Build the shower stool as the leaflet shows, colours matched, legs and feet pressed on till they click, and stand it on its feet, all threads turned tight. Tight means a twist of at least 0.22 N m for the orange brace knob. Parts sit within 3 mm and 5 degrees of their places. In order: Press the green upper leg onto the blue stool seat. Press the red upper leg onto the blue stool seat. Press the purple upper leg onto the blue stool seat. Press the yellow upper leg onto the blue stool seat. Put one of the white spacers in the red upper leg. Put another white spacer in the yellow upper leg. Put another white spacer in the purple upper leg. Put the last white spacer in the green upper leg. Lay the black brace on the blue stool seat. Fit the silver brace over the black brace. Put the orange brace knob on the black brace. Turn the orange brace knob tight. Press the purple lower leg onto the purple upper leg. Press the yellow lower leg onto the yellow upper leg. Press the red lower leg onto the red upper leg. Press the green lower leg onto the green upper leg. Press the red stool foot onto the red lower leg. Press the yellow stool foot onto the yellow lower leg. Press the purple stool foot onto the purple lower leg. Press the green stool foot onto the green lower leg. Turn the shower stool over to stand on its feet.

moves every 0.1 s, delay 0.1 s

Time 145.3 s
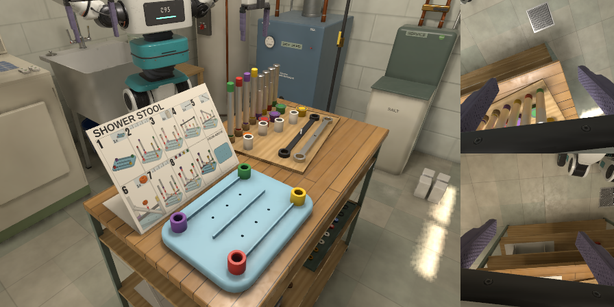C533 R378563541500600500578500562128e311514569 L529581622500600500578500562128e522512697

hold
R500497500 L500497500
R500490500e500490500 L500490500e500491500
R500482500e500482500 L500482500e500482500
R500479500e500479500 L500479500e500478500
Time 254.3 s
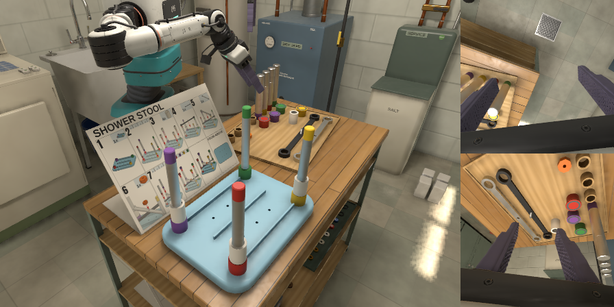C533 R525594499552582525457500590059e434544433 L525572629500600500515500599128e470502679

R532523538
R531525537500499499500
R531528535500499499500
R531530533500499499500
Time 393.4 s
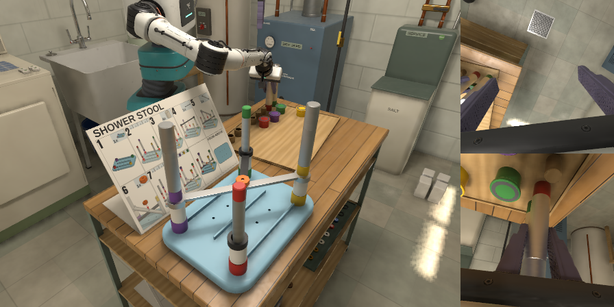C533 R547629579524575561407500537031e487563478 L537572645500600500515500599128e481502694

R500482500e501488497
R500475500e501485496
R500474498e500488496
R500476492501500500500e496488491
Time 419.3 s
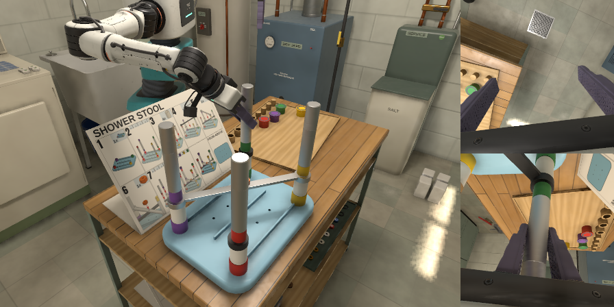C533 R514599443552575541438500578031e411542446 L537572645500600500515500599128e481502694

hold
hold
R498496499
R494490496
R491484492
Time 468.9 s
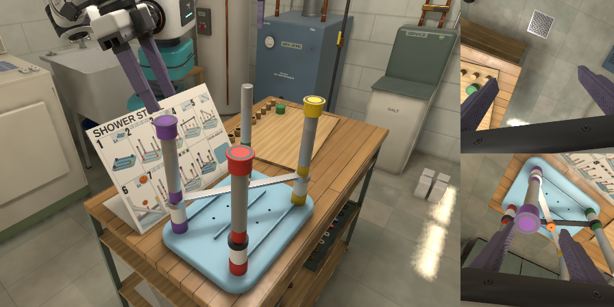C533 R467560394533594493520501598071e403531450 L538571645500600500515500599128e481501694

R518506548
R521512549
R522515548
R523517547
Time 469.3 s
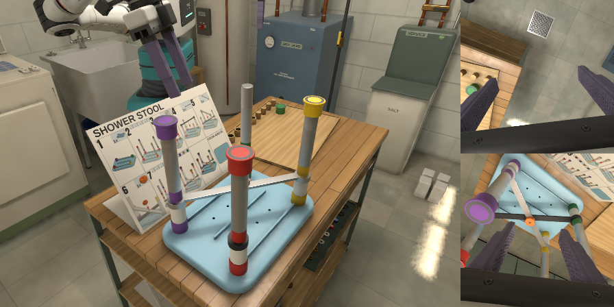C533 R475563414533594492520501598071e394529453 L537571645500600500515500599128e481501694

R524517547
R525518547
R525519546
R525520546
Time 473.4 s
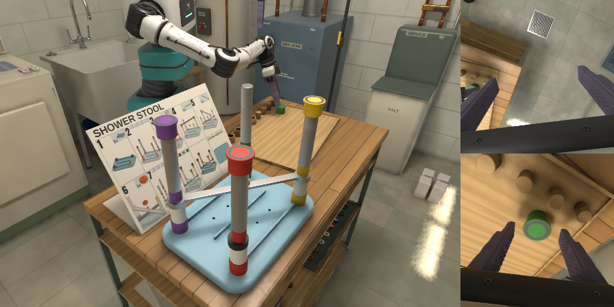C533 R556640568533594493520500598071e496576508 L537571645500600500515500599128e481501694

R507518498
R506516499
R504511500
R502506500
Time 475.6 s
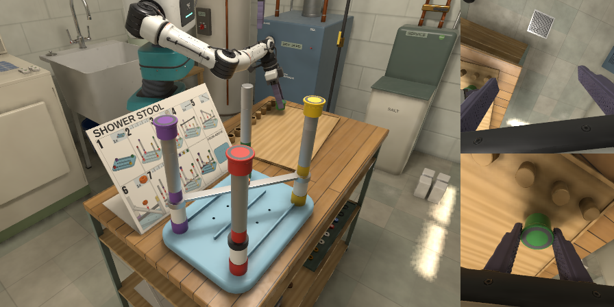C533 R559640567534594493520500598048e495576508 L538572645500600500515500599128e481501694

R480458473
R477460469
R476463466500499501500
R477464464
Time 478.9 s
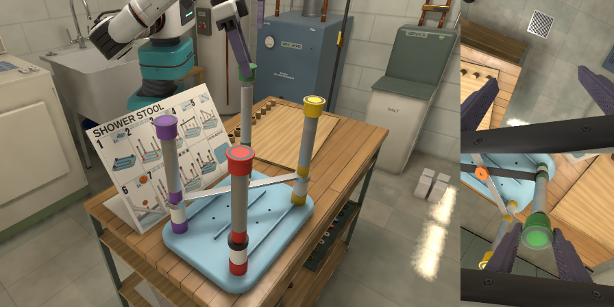C533 R513562441534594496512500599048e428542445 L537572645500600500515500599128e481501694

R501509501
R501508500
R501508500
R500509500
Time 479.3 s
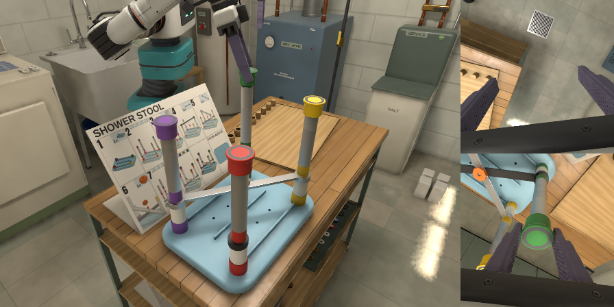C533 R513566441534594496512500599048e426542445 L537572645500600500515500599128e481501694

R500511500
R499512500
R499512500
R500511501
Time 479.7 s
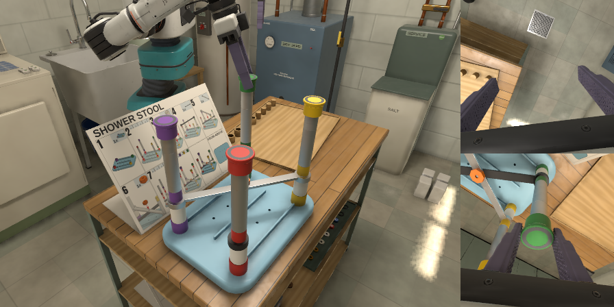C533 R513570441534594496512500599048e424542445 L538572645500600500515500599128e481501694

R500511500
R500513500
R500518500
R500520500
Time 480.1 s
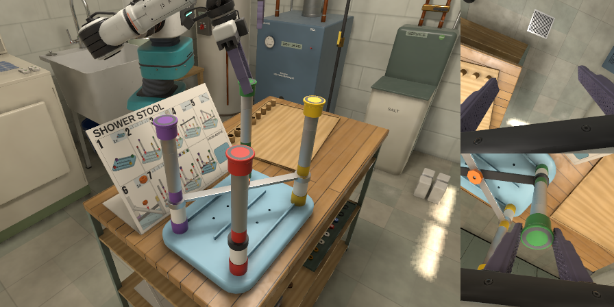C533 R513573441536593496512500599048e421542445 L537571645500600500515500599128e481501694

R499521500
R499520500
R499514500
R500507500
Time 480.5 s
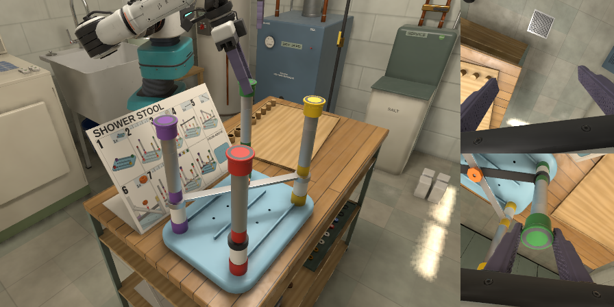C533 R513573441538592495512501599048e420542445 L537572645500600500515500599128e481501694

R500503500
R500500500
R500499500
hold
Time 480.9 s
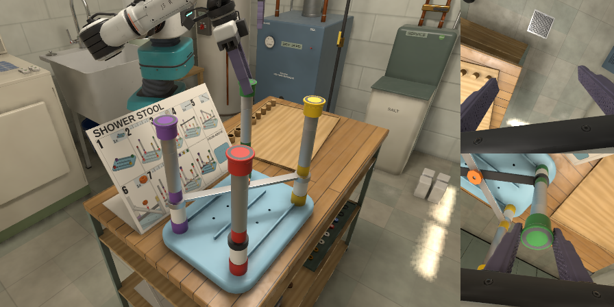C533 R513573441535594496512500599048e422542445 L537572645500600500515500599128e481501694

hold
hold
R500499500500500500515
hold
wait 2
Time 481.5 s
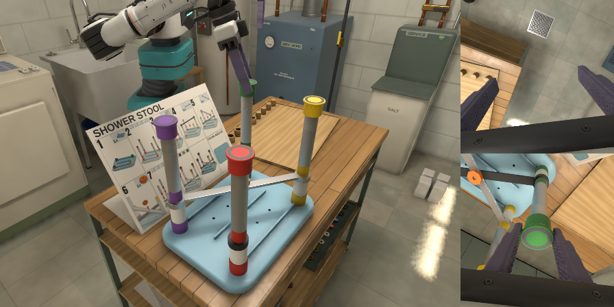C533 R513573441534594496511500599048e422542445 L538571645500600500515500599128e481501694

hold
hold
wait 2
R497493501
R494485502500500500491
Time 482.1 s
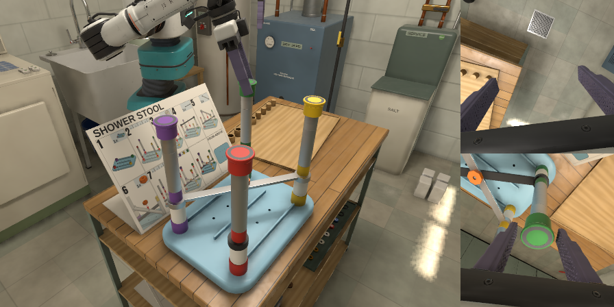C533 R513573441535594496512500599063e422542445 L537571645500600500515500599128e481501694

R493479504
R494477510
R500481523
R506487537500500500500
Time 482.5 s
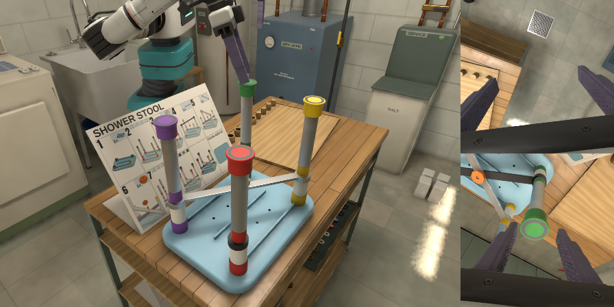C533 R511565443535594496512500599059e424542445 L537571645500600500515500599128e481501694

R511493545500500499500
R514498549e522498502 Le500500499
R516501550500500498500
R517502550
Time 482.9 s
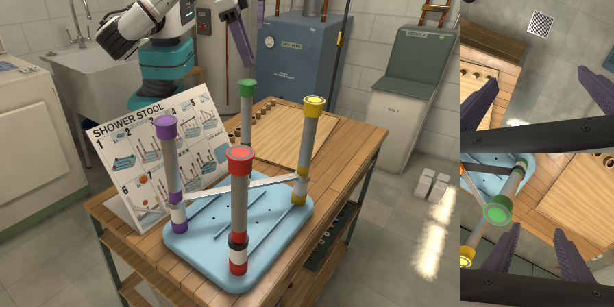C533 R515561462536593496512500599054e433542445 L537572645500600500515500599128e481501694

R517503550501499499500
R518502550501499498500
R518499550e538495512
R519494549500500498500e538487515
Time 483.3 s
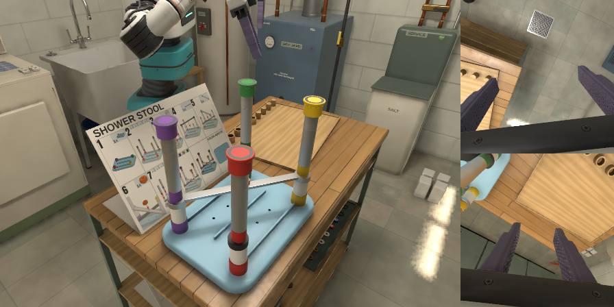C533 R523562484538592496512500599054e448541448 L538571645500600500515500599128e481501694

R519486546500500498500e534477517
R518479544e530467520
R517477544501499498500e527465523
R515478544e524466525
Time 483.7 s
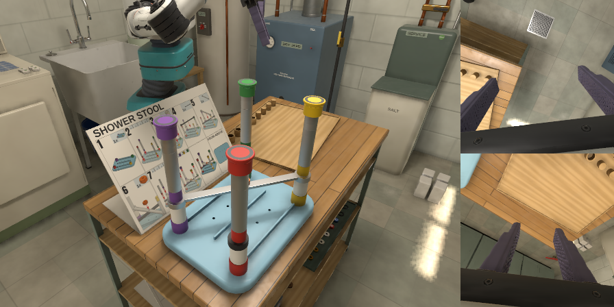C533 R531556504540591495512500599054e464531456 L538571645500600500515500599128e481501694

R514480541500500499500e523472526
R512483536e522479526
R508489526e514486519
R505494516e506490511
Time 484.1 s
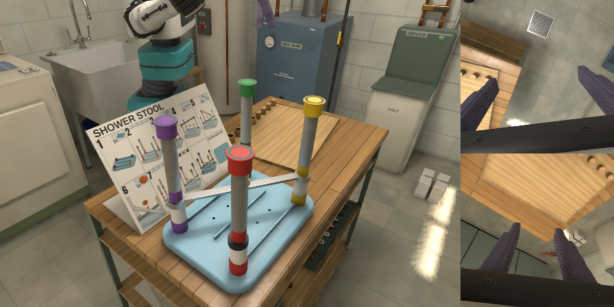C533 R537547522541591495512500599054e475519467 L537572645500600500515500599128e481501694

R502497507
hold
hold
hold
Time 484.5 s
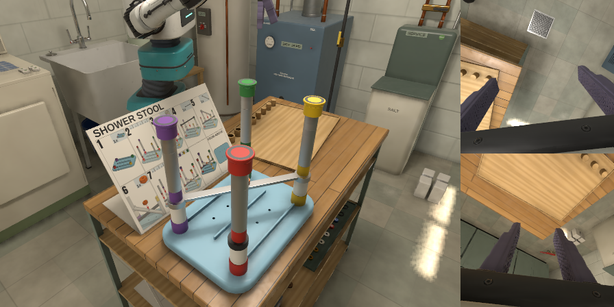C533 R538546526542591495512500599054e476516471 L537571645500600500515500599128e481501694

B500500499
B500500495
B500500489
B500500482
B500500476
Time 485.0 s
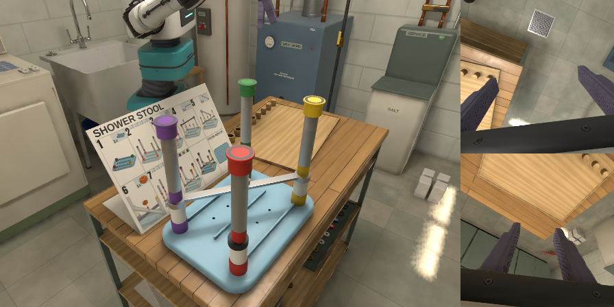C533 R538546525542591494513500599054e474516470 L538572643500600500516500599128e483501693

B500500471
L500500499 B500500465
B500500460
R499500499 B500500455
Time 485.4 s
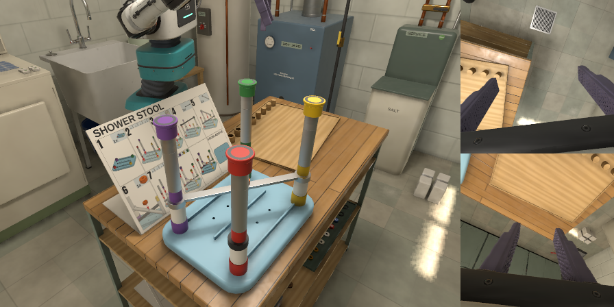C533 R532546515541591491522500598054e464516466 L543572633500600500525500597128e492501687

B500500450
B500500445
B500500440
L500500499 B500500436
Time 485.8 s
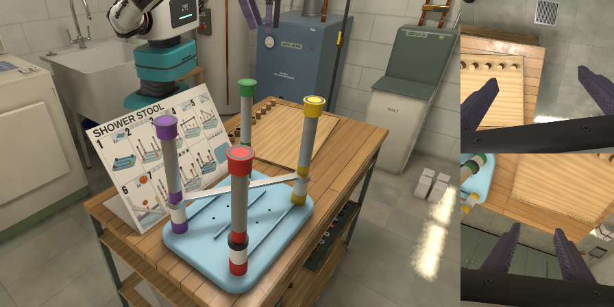C533 R520546499539591485536500593054e446516460 L549572614500600500539500592128e507501676

B500500433
B500500429
B500500426
B500500423
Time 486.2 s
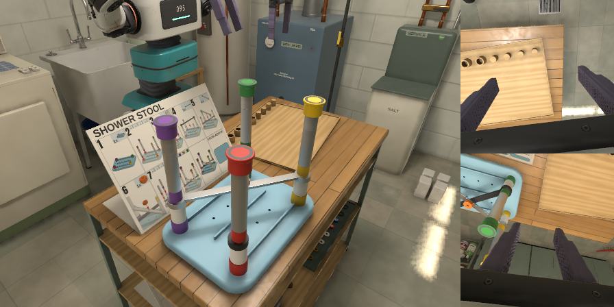C533 R501546481535591477555500584054e420516458 L553572587500600500557500582128e524501656

B500500421
R499500499 B500500419
B500500418
B500500416
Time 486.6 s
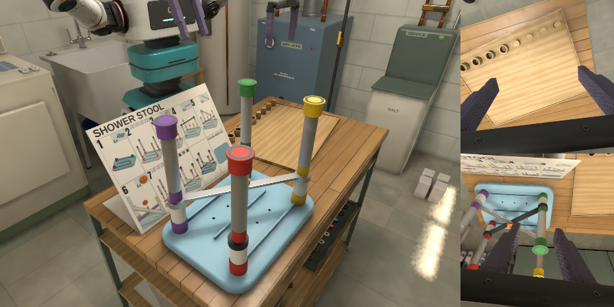C533 R473546465529591469573500568054e390516463 L550572556500600501575500566128e538501630

B500500416
B500500416
B500500416
B500500416
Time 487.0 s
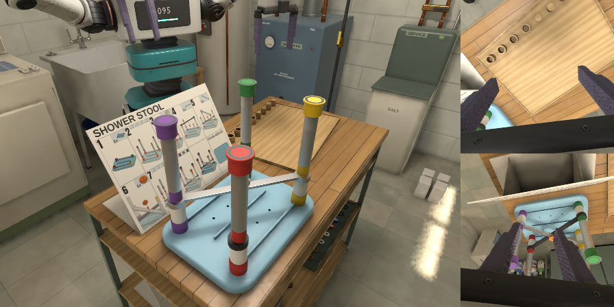C533 R441546456520591463588500547054e360516475 L538572524500600501589500545128e546501598

B500500417
B500500419
B500500421
B500500423
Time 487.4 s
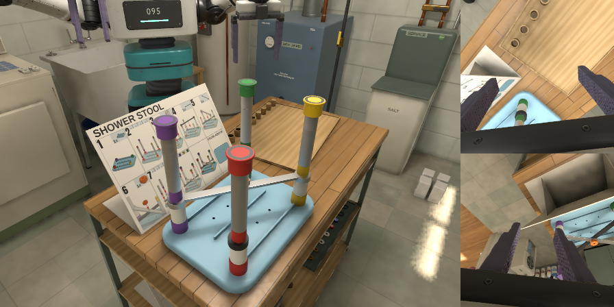C533 R408546455510591459597500524054e334516494 L519572497500600501598500521128e546501567

B500500425
R501500500 B500500429
B500500433
B500500436
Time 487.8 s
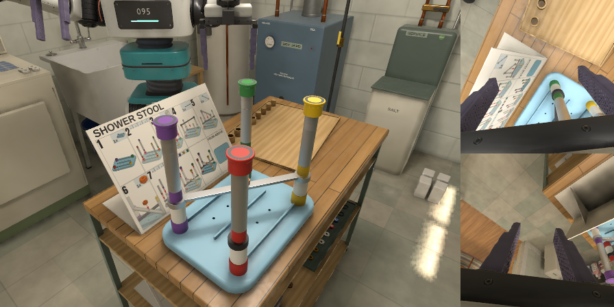C533 R379546462501591458600500501054e316516517 L497572477500600500600500498128e539501539

B500500440
B500500444
B500500449
L501500500 B500500454
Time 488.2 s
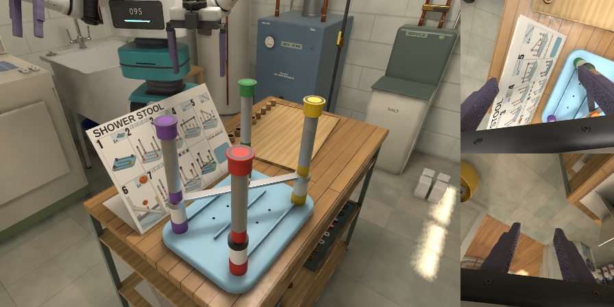C533 R357546472493591459598500482054e306516538 L476572465501600500598500479128e528501518

B500500460
B500500465
R501500500 B500500471
B500500476
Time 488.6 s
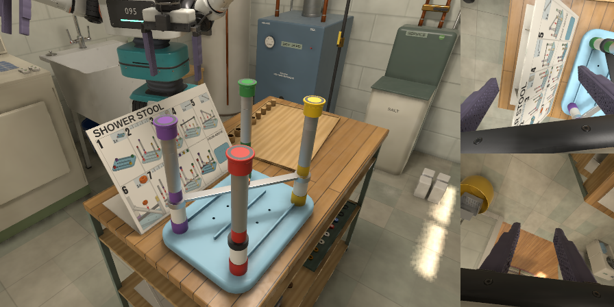C533 R344546481487591460595500470054e301516553 L460572459501600500594500467128e519501505

L501500500 B500500482
R501500499 B500500488
L501500500 B500500494
hold
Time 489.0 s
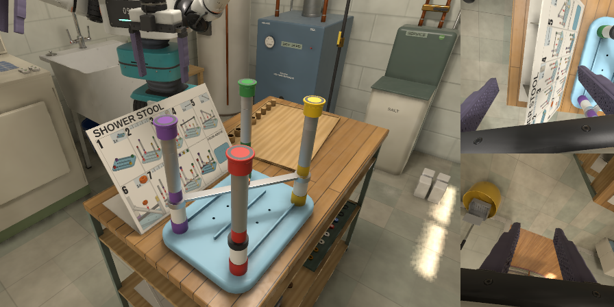C533 R338546486485591461593500464054e299516560 L453571457500600500592500462128e515501500

hold
hold
hold
L504498493500500500460
L509495483499499501460
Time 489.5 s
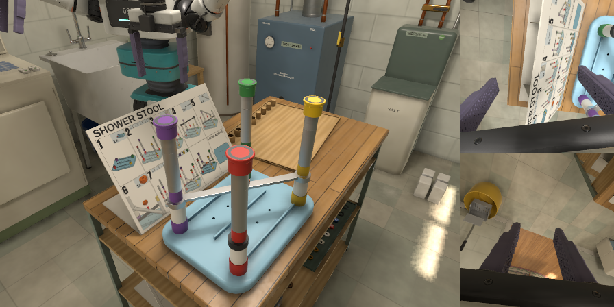C533 R338546486485591461593500464054e299516560 L453572457500600500592500461128e515501500

L515492471496496502460
L520490462492493504500
L521488460489491506460
L520488461487489507460
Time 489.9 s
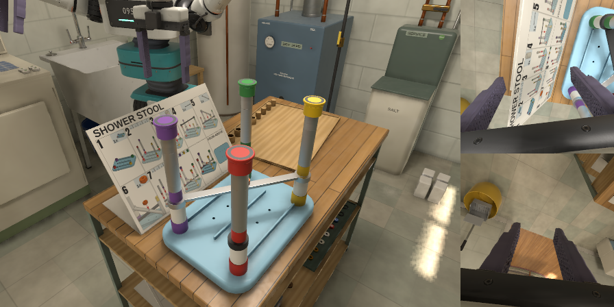C533 R338546486485591461593500464054e299516560 L459568446497600494594501466094e517503500

L519487462487488508500
L519487463488489509500
L520486463488489510500
L521486464488489511500
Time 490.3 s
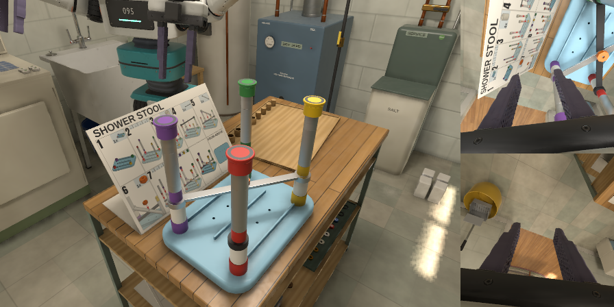C533 R338546486485591461593500464054e299516560 L467563429487596475598509482054e524508503

L521485465489490512500
L521485466490490513500
L522485467490490514500
L523486468491491514500
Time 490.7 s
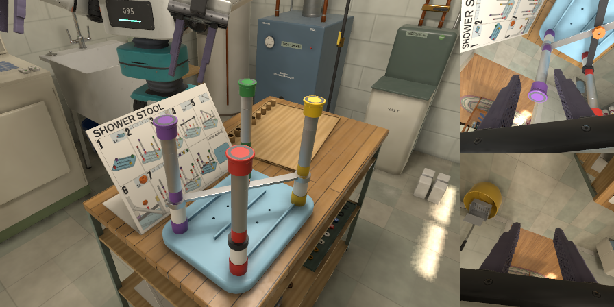C533 R338546486485591461593500464054e299516560 L477556413475587458597525495054e530514506

L525489470491491514500
L527494473492492515500
L530502478492493516500
L532509483493493517500
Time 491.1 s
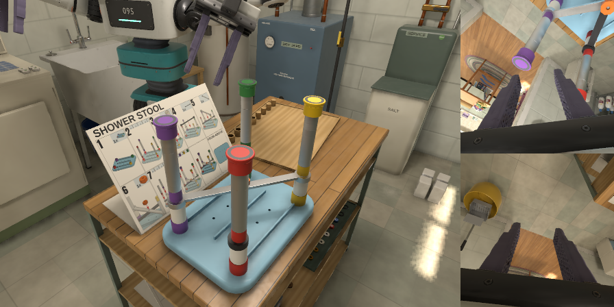C533 R338546486485591461593500464054e299516560 L487552400464574443589546503054e535522507

L530517490494493517500
L526522498494494517500
L522526503495495517500
L519527506495496518500
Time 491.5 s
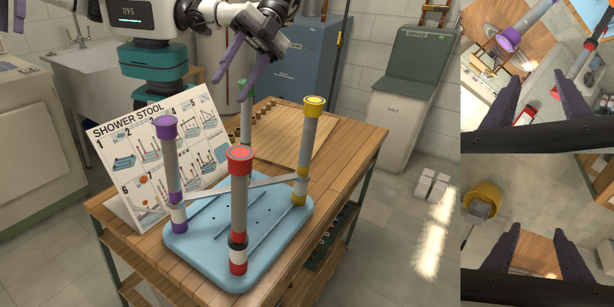C533 R338546486485591461593500464054e299516560 L500558396453557433574568505054e542539513

L517528508496496518500e505547520
L516529510497497518500e501544520
L515529511497498518500e497542518
L515529511497499519500e493542516
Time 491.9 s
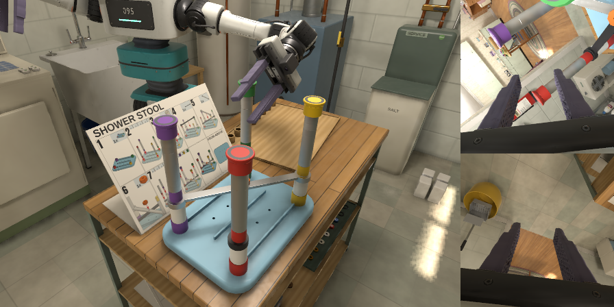C533 R338546486485591461593500464054e299516560 L508571399443539427552585505054e544560522

L514529512498499519500
L513529513498500519500
L512529513498501519500
L512530514499501518500
